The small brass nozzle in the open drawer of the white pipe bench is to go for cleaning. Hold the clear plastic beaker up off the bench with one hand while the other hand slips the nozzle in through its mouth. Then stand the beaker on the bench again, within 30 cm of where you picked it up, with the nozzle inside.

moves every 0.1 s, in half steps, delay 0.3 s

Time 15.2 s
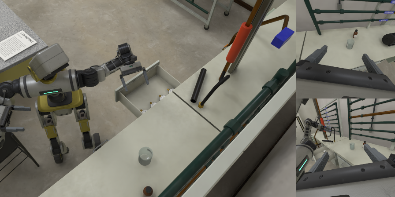C555 R382769398600507505506486401110e317836397 L510773453536550421407510464110e492806536

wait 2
L501500496
L505500489497500503500
L509500482497500505500e496488507
L512500476496500507500e496482509
L516500471494500509500e496478507
L521502466494500509500e498478506
L527506461493500511500e498474506
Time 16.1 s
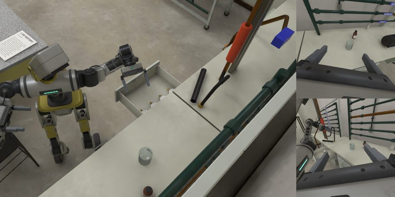C555 R382769398600507505506486401110e317836397 L512773449535549420407506463110e491803537

L532510457491498512500e496468507
L536514456488496513500e494464507
L543520455488492515500e497464505
L549526455488490513500e497460503
L554532458488490513500e498456499
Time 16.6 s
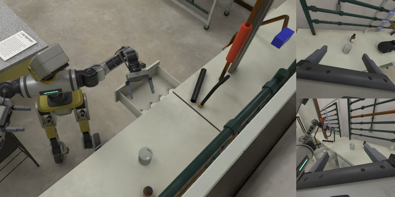C555 R382769398600507505506486401110e317837397 L519775438530547417408493462110e491795538

L561540464488488513500e499452496
L568546470489486512500e500448494
L572554477489484510500e498442493
L575560489490482508500e499442487
L576564501491480504500e500444484
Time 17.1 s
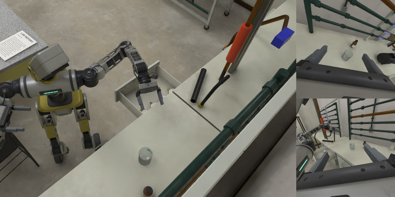C555 R382769398600507505506486401110e317836397 L535785427533542416414477455110e491783538

L575566513492480500500e502444478
L574564525493482496500e503446474
L571560537493482494500e504448468
L566556548496484491500e505448464
L558550556497488487500e506448460
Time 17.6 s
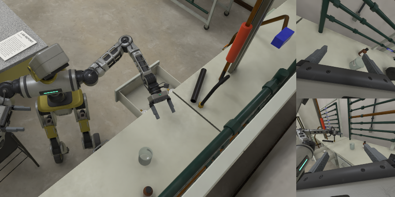C555 R382769398600507505506486401110e317837397 L555802428546536419423470443110e491768532

L548542562500492485500e507452456
L543532567500494485500e509460457
L532524566502496484500e510466455
L523516564502500484500e510470453
L515506560504504485500e510474453
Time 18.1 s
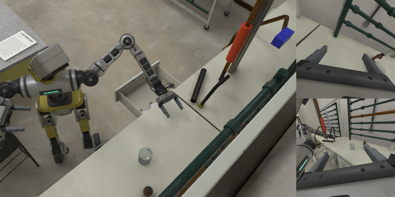C555 R382769398600507505506486401110e316836397 L570815444558529424427477436110e493756522

L508500556506508485500e510478453
L501496552505510487500e510482455
L496492547505512489500e509486457
L494488540504512491500e509488459
L490486532506512493500e508492463
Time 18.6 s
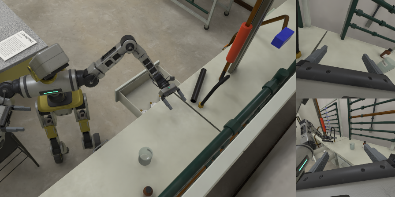C555 R382769398600507505506486401110e317836397 L574817459558524422422489438110e495750511

L487486528506512493500e507494467
L488488524505512495500e508496469
L489488518505512497500e507498475
L488490513504510499500e506500479
L491492510502508499500e505500483
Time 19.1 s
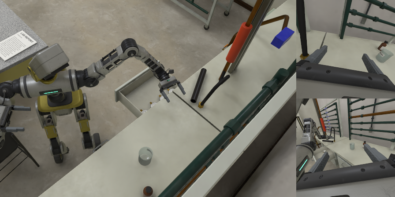C555 R382769398600507505506486401110e317836397 L571813469550524417414499448110e498746499

L494494507502506499500e503500488
L497498503e502500494
L498498501
hold
hold
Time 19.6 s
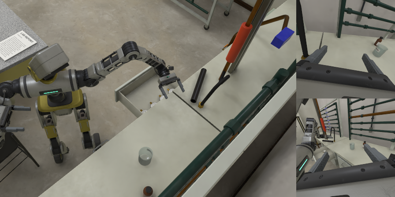C555 R382769398600507505506486401110e317836397 L569811472544526414411501454110e499746495

hold
R500502500 L500502500
R500512500e500512500 L500512500e500514500
R500528500e501528498 L500528500e500530500
R500540500e500540500 L500542500e500542500
R500550500e498550506 L500550500e504548501
R500552500e500552508 L500552500e504548501
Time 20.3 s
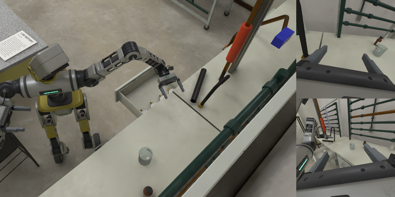C555 R382771398600507505506486401110e317840398 L569813472544526414411501454110e499749495

R500546500e501546504 L500548500e504546501
R500540500e500540500 L500540500e500540500
R500538500e501538498 L500538500e500540500
R500538500e501538498 L500538500e500540500
R500540500e500540500 L500538500e500540500
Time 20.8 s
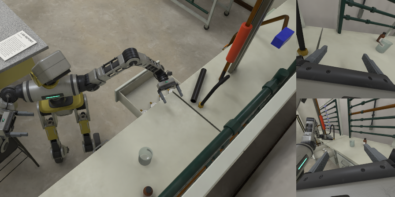C555 R382784398600507505506486401110e317853399 L569827472544526414411501454110e500762495

R500534500e500534494 L500532500e496536499
R500520500e501520490 L500518500e494526498
hold
hold
R500500500
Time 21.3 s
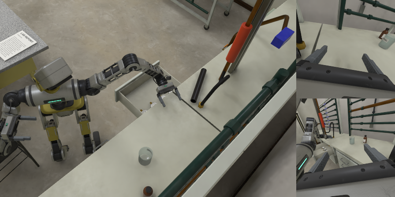C555 R382794398600507505506486401110e317862398 L569836472544526414411501454110e499771495

hold
hold
L495504517500496500496
L490508539501490502488
L485512558503484503500
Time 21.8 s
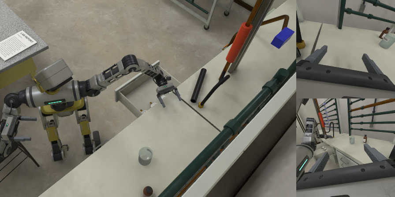C555 R382794398600507505506486401110e317861397 L569836472544526414411501454110e499771495

L479514571503480503491
L476516585503476505500
L475518595505474505489
L477526597505472505500
L483536597504470507487
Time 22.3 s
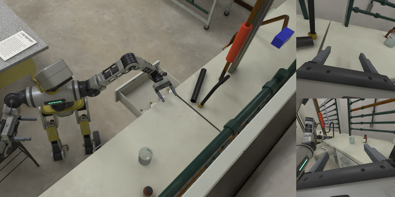C555 R382794398600507505506486401110e317862397 L564839488557529423420500441089e497770498

L495554590506468510500e519528513
L508568581508468508489
L520580565508468508500
L525588554506468508491
L528586544504472507500
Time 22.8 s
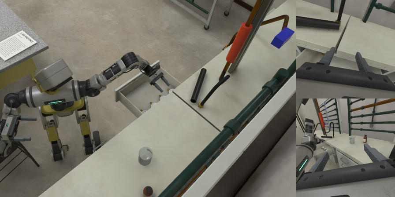C555 R382794398600507505506486401110e317862398 L561851513573538444439499421054e500776503

L527576538504476507495
L521562530504480507500
L515546522503484505500
L509524513501490502500
L503508505
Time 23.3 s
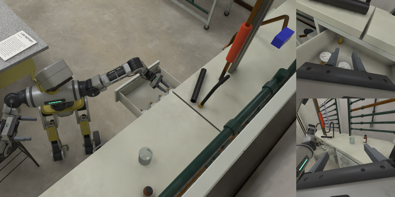C555 R382794398600507505506486401110e317862398 L568872525582545464460499408040e506789506

hold
hold
L518504494499502496500
L538510487498502493497
L556516482496504491500
L565516480497504489500
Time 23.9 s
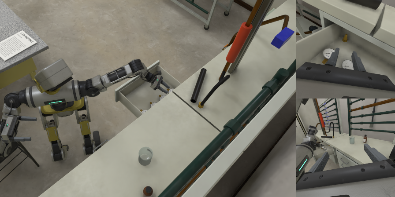C555 R382794398600507505506486401110e317862398 L570876527583546468464500407040e508792506

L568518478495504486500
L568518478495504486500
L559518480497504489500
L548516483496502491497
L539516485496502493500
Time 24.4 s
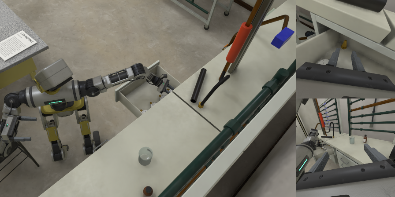C555 R382794398600507505506486401110e317862398 L586880521586536463460500408037e511806506

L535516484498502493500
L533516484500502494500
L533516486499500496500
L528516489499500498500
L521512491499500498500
